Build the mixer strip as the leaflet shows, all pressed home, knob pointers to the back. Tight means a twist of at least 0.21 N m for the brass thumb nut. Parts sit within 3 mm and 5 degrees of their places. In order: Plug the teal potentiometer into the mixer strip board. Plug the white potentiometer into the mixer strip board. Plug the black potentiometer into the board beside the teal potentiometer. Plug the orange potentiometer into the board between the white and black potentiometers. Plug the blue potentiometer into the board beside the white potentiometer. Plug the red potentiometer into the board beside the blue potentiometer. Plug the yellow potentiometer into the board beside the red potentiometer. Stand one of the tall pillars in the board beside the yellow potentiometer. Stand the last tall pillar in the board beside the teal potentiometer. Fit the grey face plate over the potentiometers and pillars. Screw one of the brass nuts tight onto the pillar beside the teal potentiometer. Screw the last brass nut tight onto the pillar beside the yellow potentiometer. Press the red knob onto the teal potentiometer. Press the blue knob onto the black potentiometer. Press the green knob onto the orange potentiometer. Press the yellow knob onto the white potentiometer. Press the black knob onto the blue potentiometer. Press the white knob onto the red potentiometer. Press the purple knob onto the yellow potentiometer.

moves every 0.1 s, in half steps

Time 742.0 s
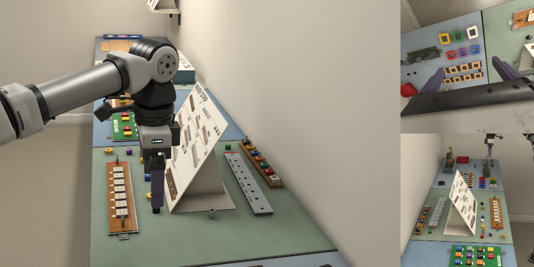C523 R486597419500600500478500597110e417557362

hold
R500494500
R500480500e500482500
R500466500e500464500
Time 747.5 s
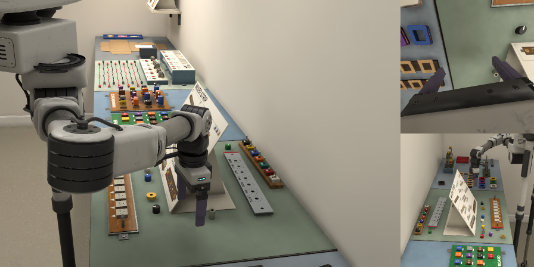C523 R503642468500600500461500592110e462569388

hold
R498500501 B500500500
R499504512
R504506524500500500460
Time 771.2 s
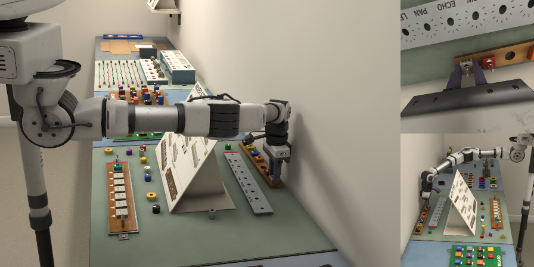C523 R568661551507600501478500598026e516584476

hold
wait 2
R498476499
R494452499
R473442491
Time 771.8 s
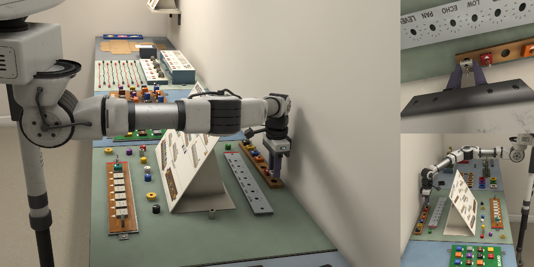C523 R567655551507600501478500598026e517581474

R450450478
R450464446
R462478414
R479490391501500503500
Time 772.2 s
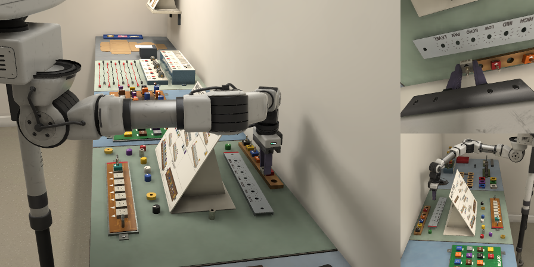C523 R558648538508600501478500598026e518573457

R491496379
R495500375
R494500374
R478500377
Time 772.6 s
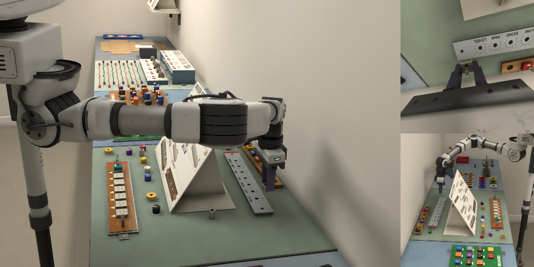C523 R556648511507600502478500598026e515570432

R460500385
R434500402
R409500421
R391500445
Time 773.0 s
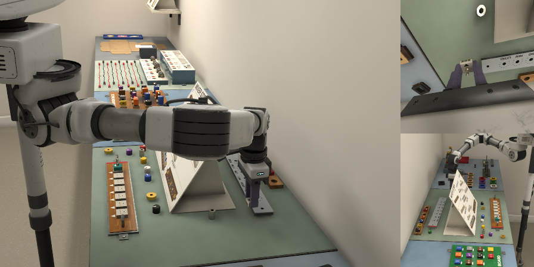C523 R540648491508600502478500598026e506565410

R383498463
R378498472
R377500478
R377500490
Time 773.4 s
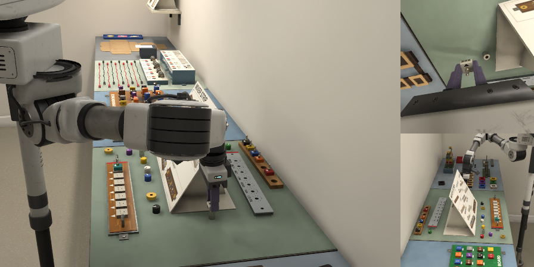C523 R514648485508600501478500598026e497561400

R379500507
R392498540
R409500570
R431500597
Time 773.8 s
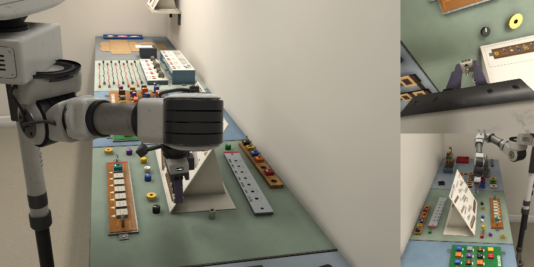C523 R492648495507600501478501598026e503560407

R446500607
R439500603e559528635
R421500591
R402500571
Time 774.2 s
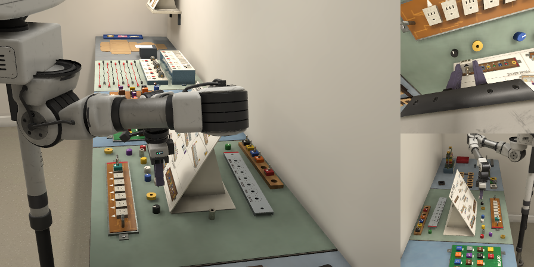C523 R477648516507600501478501598026e516565436

R391500553
R389500540
R396502533
R417516524
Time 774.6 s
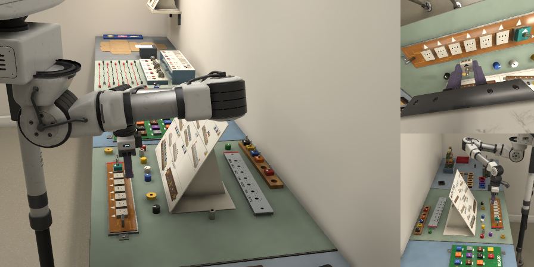C523 R454649525507600501478500597026e518568465

R443530516
R472534509
R491528504
R497516501
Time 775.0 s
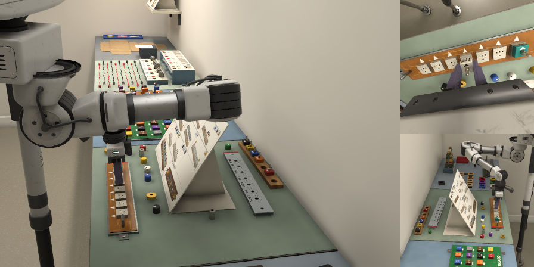C523 R448655527507600502478500598026e516573475

hold
hold
hold
R503510499
R505520499
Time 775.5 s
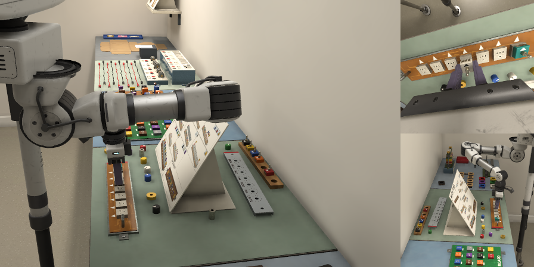C523 R448656527507600502478500598026e516574476

R504518500
R502512501
R500510500
R500510500
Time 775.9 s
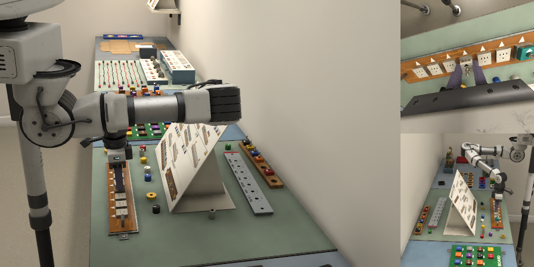C523 R449659527507600501478500598026e516576476

hold
hold
hold
R500508500
R500516500
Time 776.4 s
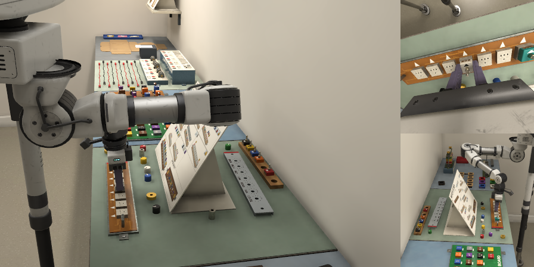C523 R449660527507600502478500598026e516576476

R500522500
R500528500
R500528500
hold
R500518500
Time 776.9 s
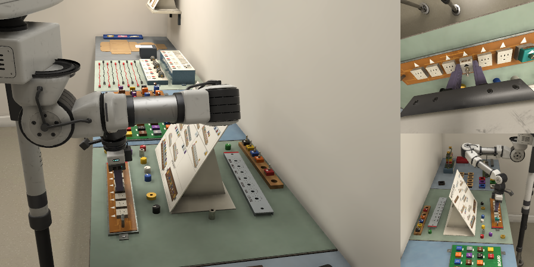C523 R449661527508600502478500598026e516577477

R500512500
R500510500
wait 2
R500504500
R500500500
R500498500
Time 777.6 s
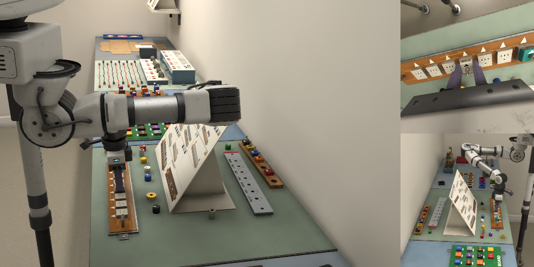C523 R449661527508600502478500598026e516576476

hold
hold
R500500500500500500500
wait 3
R500500500500500500510
R500500500500500500509
hold
hold
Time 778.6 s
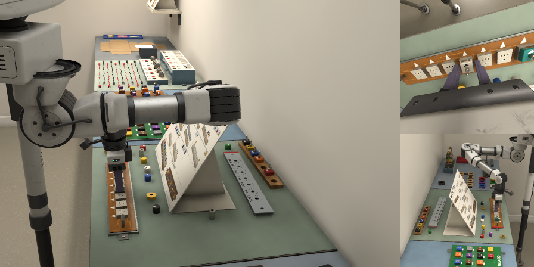C523 R449661527508600502478500598036e516576477

R500488500
R500462500499500502500
R502430501
R502400501500500504500
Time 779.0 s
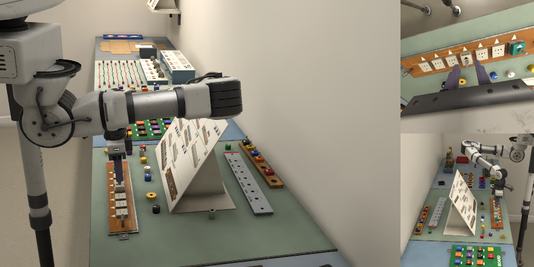C523 R449650527506600501478500598035e516571475

R500386500498500508500
R498396499498500508500
R498418499498500508500
R500444500
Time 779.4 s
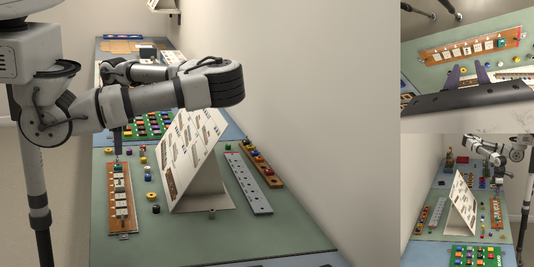C523 R448629527500600501478500598035e516561467

R502466501
R502484501
R500496500
hold
hold
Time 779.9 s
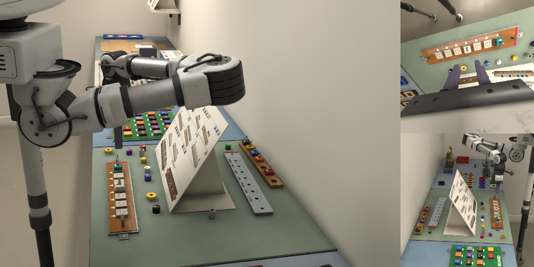C523 R448626527500600500478500598035e516559466

hold
B499502500
B498505499
B496509498
B495512497
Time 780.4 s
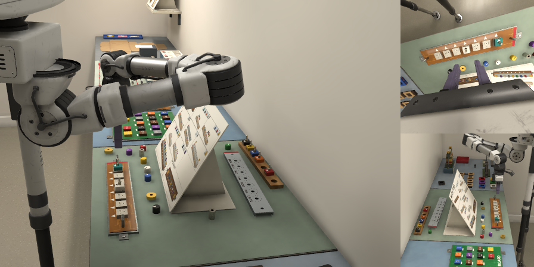C523 R448626528500600500478500598035e515559468

B494514496
B493517496
B491520495
B490523494
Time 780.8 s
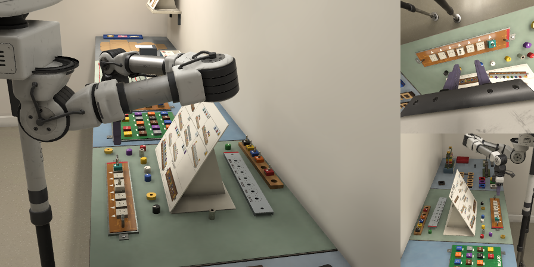C523 R446626535500600500479500598035e512559473

B489525494
B488528493
B487530492
B486532492
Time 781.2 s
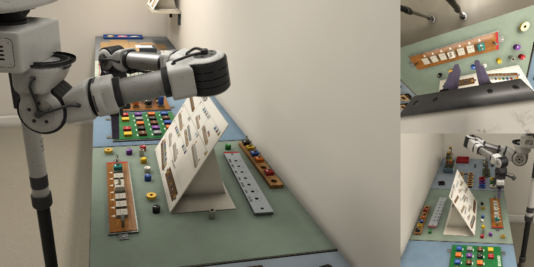C523 R443626545500600500482500598035e508559482

B485535492
B485537491
B484538490
B483540490
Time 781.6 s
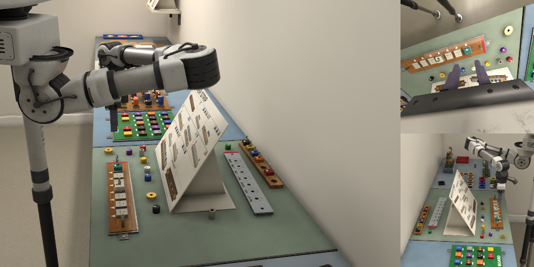C523 R439626559500600500484500599035e503559494

B482541490
B482543490
B482544489
B481544489
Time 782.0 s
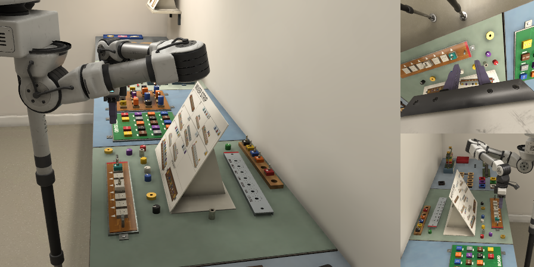C523 R435626575500600500487500599035e497559509

B481545489
B480546489
B480546489
B481546489
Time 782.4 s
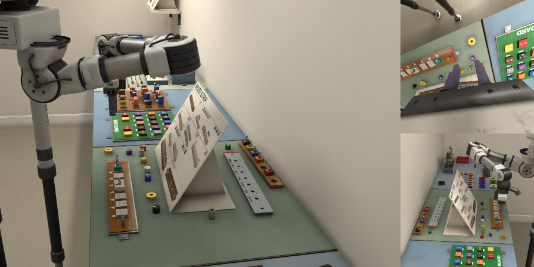C523 R432626593500600500491500600035e491559525

B481546488
B481545488
B481544489
B481544490
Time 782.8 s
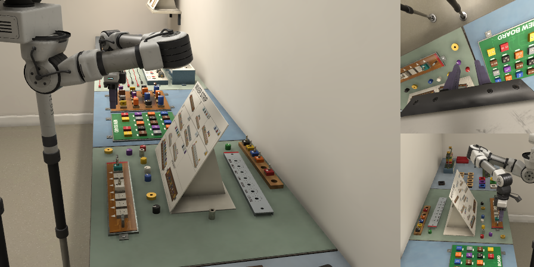C523 R429626611500600500494500600035e485559540

B482543489
B482542489
B483541490
B483539491
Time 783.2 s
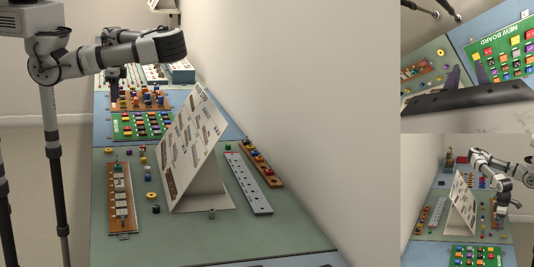C523 R427626628500600500497500600035e481559555

B484537491
B485535491
B486533492
B487531492
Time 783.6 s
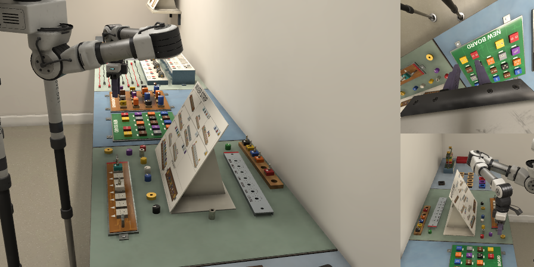C523 R425626642500600500500500600035e478559568

B488529493
B489527494
B490524494
B491521494
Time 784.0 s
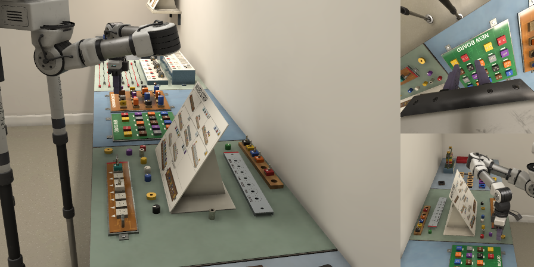C523 R424626653500600500502500600035e475559578

B492518495
B493515497
B494512497
B496509498
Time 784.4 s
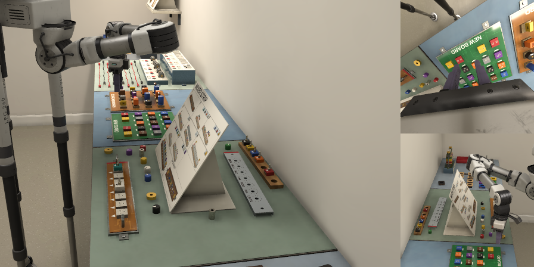C523 R424626659500600500503500600035e474559583

B497507498
hold
hold
hold
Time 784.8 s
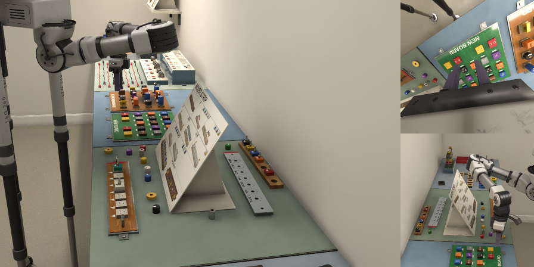C523 R424626660500600500503500600035e474559585

E498500
E482500
E453500
E419501
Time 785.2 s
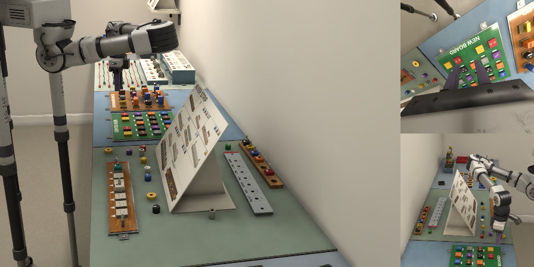C523 R424626660500600500503500600035e474559585

E392501
E379501
E384501
E407501
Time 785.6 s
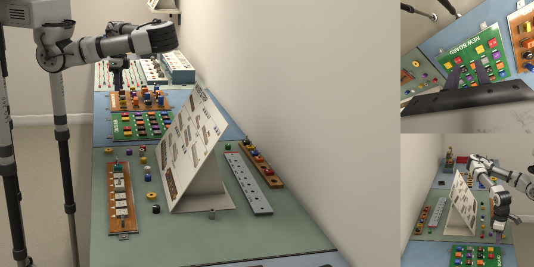C523 R424626660500600500503500600035e474559585

E442501
hold
hold
hold
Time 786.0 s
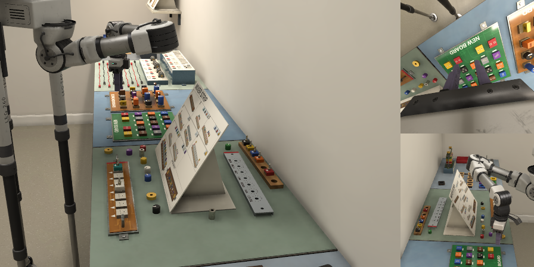C523 R424626660500600500503500600035e474559585

hold
hold
hold
R500474500
R500444500500500500505
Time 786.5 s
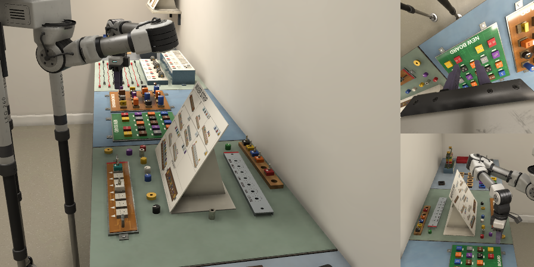C523 R424622660500600500503500600035e473558584

R500414500
R503394501
R511384499
R523386492
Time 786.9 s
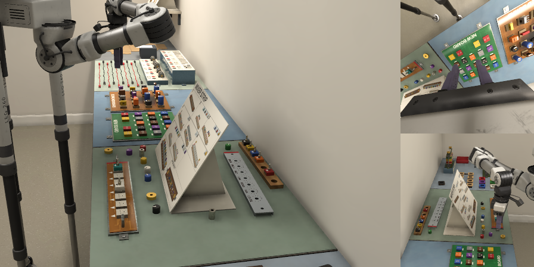C523 R425599660500600501503499600040e470550582

R554408483
R584436471
R607466464
R615488462e479508430
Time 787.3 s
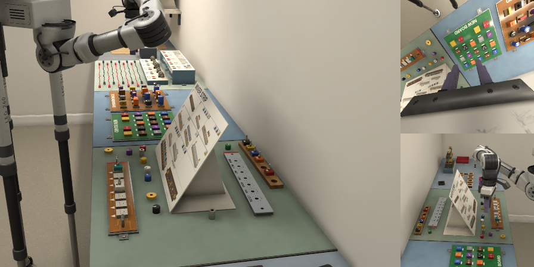C523 R444587654499600501503499600040e468550570

R617500461e476504433
R619500460e480508445
R619502460499498498500e477494456
R620502462499496498500e481494465
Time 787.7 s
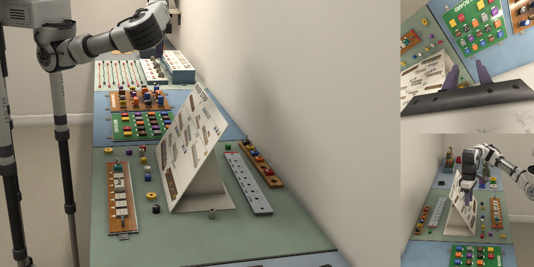C523 R469587645500600500502500600040e463551558

R620500462500494496500
R620502462500494496500e497512486
R621504459499494498500e491488491
R621500459498492496500e496488500
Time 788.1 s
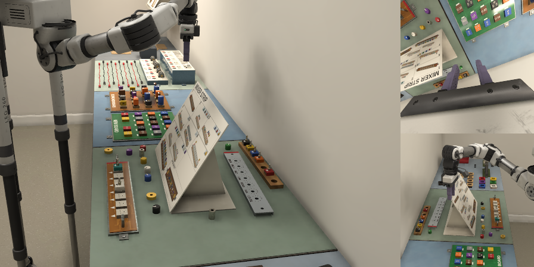C523 R495587636501600500498500600040e461551554

R621500459500492496500e505500509
R620502462500492496500
R622502461500492496500
R620502462500492496500
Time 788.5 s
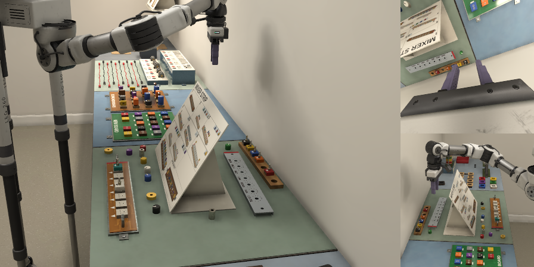C523 R520587628503600501491499600040e464552558

R620508462500492496500
R616522463498492496500
R600552470498492496500
R576584478500492496500
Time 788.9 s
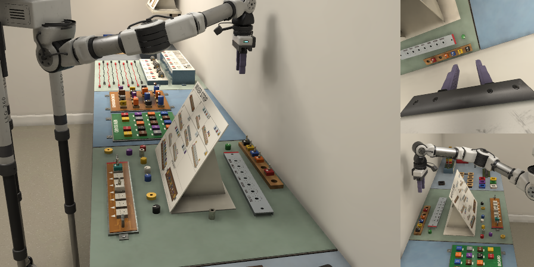C523 R543594620504600501486500599040e469556567

R545610487500492496500
R522622495500492496500
R507626501500492496500
R503624501501492497500
